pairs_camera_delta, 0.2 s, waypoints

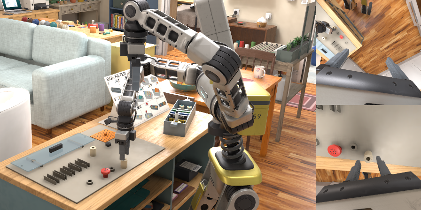R -141 209 1709, -5 94 35, 25 -33 91, 46. L -71 -75 1221, -5 93 35, 11 36 -93, 110. Base. Camera 878, 5 -93 -35

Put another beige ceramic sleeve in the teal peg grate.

R: position x=-1 y=+3 z=+1
